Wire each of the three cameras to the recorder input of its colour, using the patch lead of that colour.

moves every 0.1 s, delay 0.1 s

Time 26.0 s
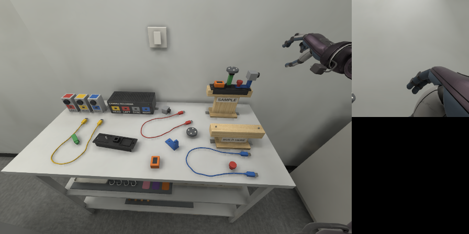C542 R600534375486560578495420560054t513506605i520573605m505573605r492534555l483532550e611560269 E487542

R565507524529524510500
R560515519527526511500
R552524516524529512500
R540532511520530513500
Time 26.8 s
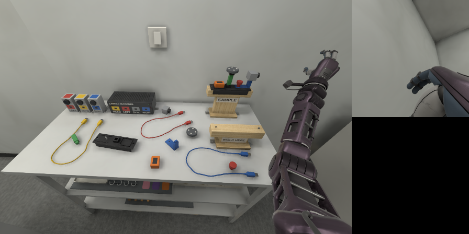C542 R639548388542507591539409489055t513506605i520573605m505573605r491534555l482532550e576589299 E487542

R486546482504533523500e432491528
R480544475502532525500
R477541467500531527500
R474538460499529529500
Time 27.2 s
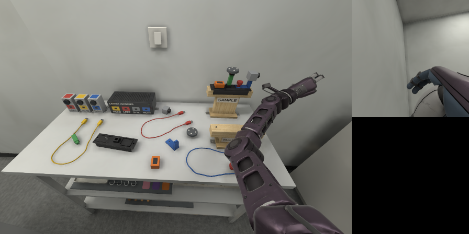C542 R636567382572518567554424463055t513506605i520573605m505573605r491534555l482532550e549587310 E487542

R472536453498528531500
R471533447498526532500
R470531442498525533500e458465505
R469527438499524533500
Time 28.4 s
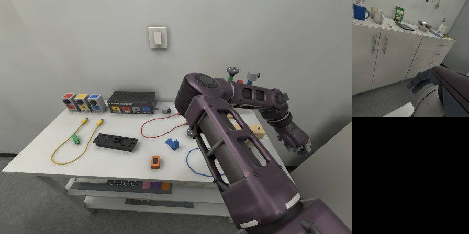C542 R601595323531594514553495415055t513506605i520573605m505573605r491534555l482532550e514535314 E487542

Re504491499
hold
hold
hold
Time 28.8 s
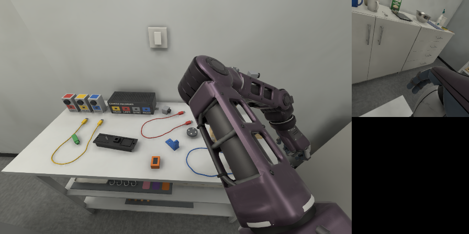C542 R599596320525596514550500414055t513506605i520573605m505573605r491534555l482532550e515530313 E487542

hold
hold
R499499498
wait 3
B501501501
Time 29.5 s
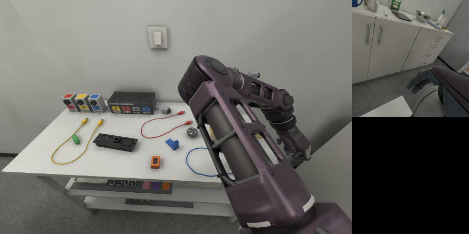C542 R599596320525596514550500414055t513506605i520573605m505573605r491534555l482532550e515530313 E487542

B505506509
B511515524
B519526540
B526536554
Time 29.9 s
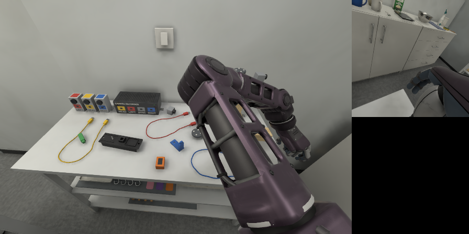C541 R598596320524596515550500414055t513506605i520573605m505573605r491534555l482532550e516530313 E487542

B531544564
B533548571
B534551574
B533549572
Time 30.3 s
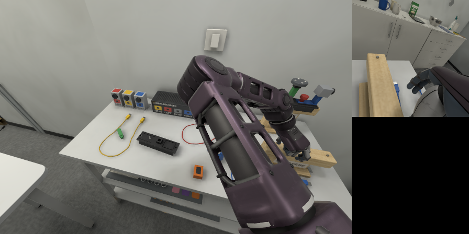C542 R598596320525596514550500414055t513506605i520573605m505573605r491534555l482532550e520530311 E487542

B531545567
B527538558
B522531547
B515521532
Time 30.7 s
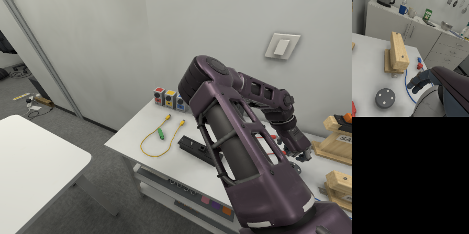C542 R599596320525596514550500414055t513506605i520573605m505573605r491534555l482532550e519530312 E487542

B507510516
B506504509
B513506517
B525512534
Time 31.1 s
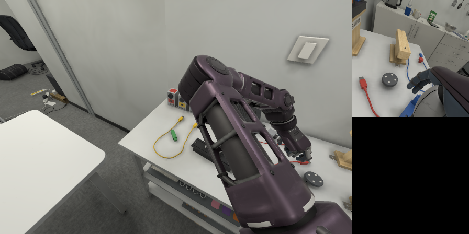C541 R599596320525596515550500414055t513506605i520573605m505573605r491534555l482532550e516530313 E487542

B536519551
B545524562
B550527570
B552529574
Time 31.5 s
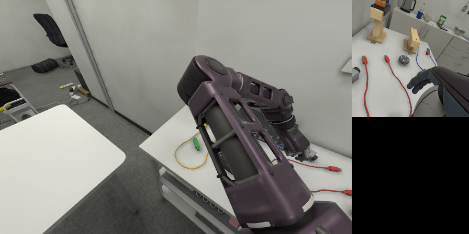C542 R598596320525596514550500414055t513506605i520573605m505573605r491534555l482532550e519530310 E487542

B552529574
B549527569
B543524561
B534519548
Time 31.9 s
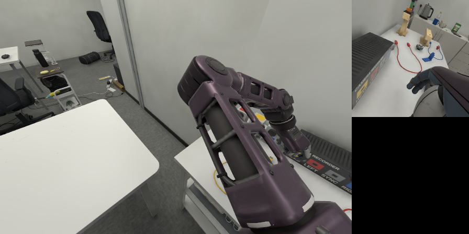C542 R599596320525596514550500414055t513506605i520573605m505573605r491534555l482532550e519530310 E487542

B525513535
B513506519
hold
hold
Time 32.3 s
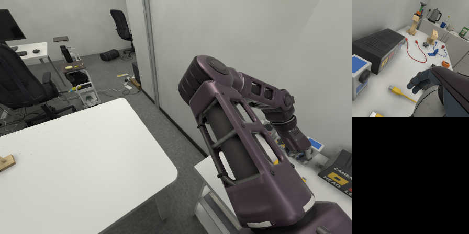C542 R599596319525596514550499414055t513506605i520573605m505573605r491534555l482532550e516530312 E487542

hold
hold
hold
hold
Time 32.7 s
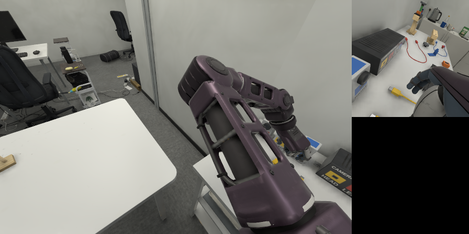C542 R599596320525596514550500414055t513506605i520573605m505573605r491534555l482532550e515530313 E487542

hold
hold
E490501
E465502
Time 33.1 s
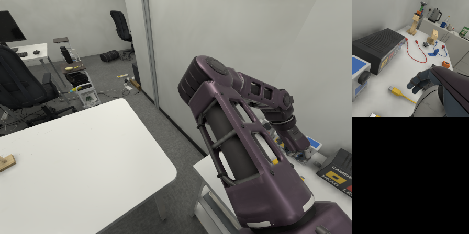C542 R599596320525596514550500414055t513506605i520573605m505573605r491534555l482532550e515530313 E487542

E431504
E399507
E380508
E380508
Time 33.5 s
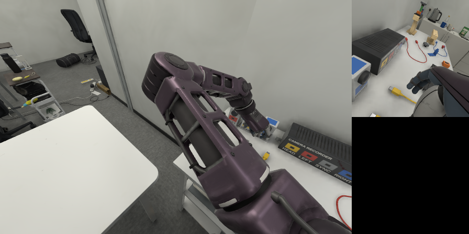C543 R569596344520596521573500431055t513506605i520573605m505573605r491534555l482532550e491529314 E471543

E398507
E431505
hold
hold
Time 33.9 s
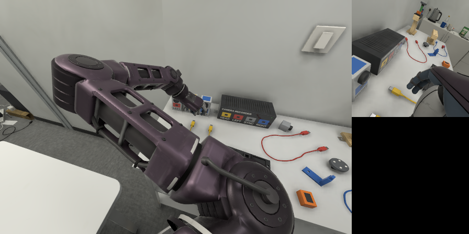C544 R519595362510596527594500465055t513506605i520573605m505573605r491534555l482532550e458529303 E448545

hold
hold
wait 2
R497507499500499500500e501500502
R494516499e502501504
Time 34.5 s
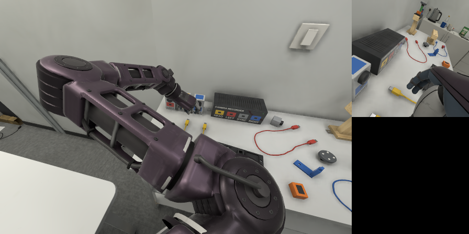C544 R514595362509596527595500468055t513506605i520573605m505573605r491534555l482532550e456529302 E446545

R492528500500498500500e504503508
R493535500500498500500e505507511
R496532500e506508513
R498522500e505504510
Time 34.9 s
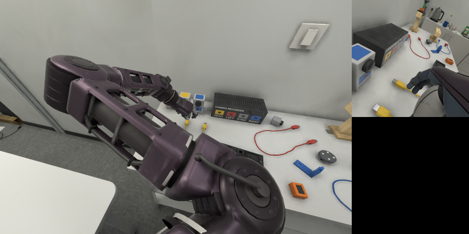C544 R512604363509596527596500470055t513506605i520573605m505573605r491534555l482532550e457530305 E446545

R499511499
hold
hold
hold
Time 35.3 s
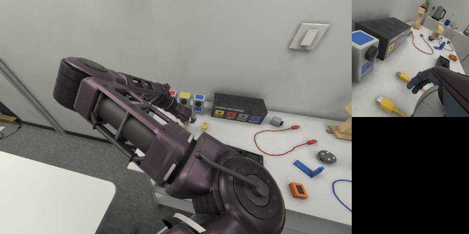C544 R511611363509596527596500471055t513506605i520573605m505573605r491534555l482532550e458532307 E446545

R503499502t500505500i500495500m500495500
R505501506e507498509
R506507509i500495500m500495500e510501514
R506514510501500501500t500504500i500495500m500495500
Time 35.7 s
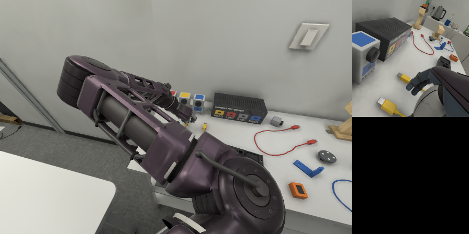C544 R513611365509596527596500471047t513509605i520569605m505569605r491534555l482532550e459532308 E446545

R506519508t500504500i500495500m500495500
R505521506t500504500i500495500m500495500
R503519504t500504500i500495500m500495500
R502517502t500504500i500495500m500495500
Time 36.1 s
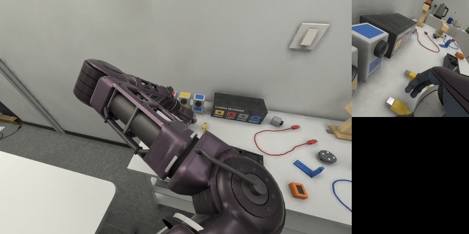C544 R514618368508596528596501471037t513514605i520563605m505563605r491534555l482532550e462535313 E446545

R500512500t500504500i500495500m500495500
R500508499t500505500i500495500m500495500
R500504499t500505500i500495500m500495500
R500502499t500505500i500495500m500495500
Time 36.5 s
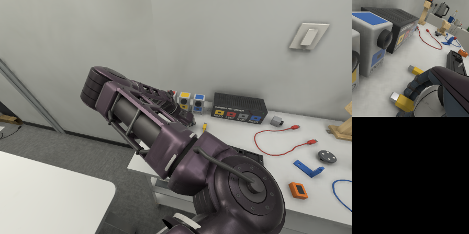C544 R515623368508596528596500471026t513519605i520556605m505557605r491534555l482532550e463540315 E446545

Rt500505500i500495500m500495500
Rt500505500i500495500m500496500
Rt500505500i500495500m500496501
Rt499505500i500495500m500496501
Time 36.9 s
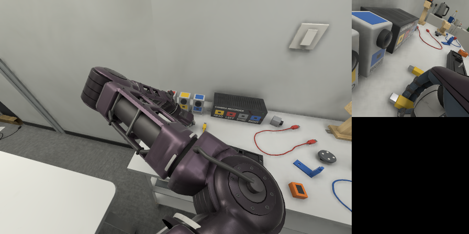C544 R515623369508596528596500471015t513524605i520551606m505552604r491534555l482532550e463540315 E446545

Rt499500500i500500499m500499501
Rt500508498i499497499m500499500
Rt501514496i499494498m500497498r500500498l500500498
R500499499t502518494i499492497m499495497
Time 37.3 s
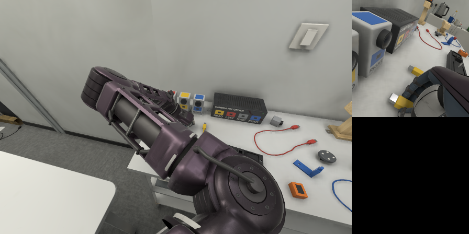C544 R515623369508596528596500471013t513525605i520550606m506551605r491534555l482532550e463540316 E446545

R501494498t502516495r500500497l501500498
R500483498t502516495i498491497m499493498l501500498
R497469499501499500500t501511497i498493498m500495498r500500498
R492462502504495499500r500500498l500500498
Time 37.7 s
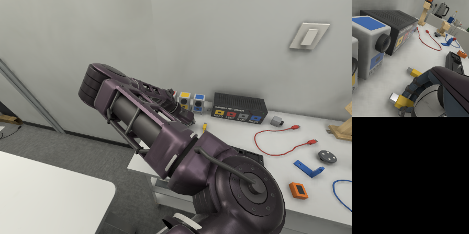C544 R515619368508596528596501471012t513526605i520550605m505551605r492534552l483533547e463538315 E446545

R487464505508489498500r500500498l500500498e491476480
R485475507513483497500r500500498e490480478
R486489508517478497500r500500498l500501498e490491481
R489505510517479498500e491505489
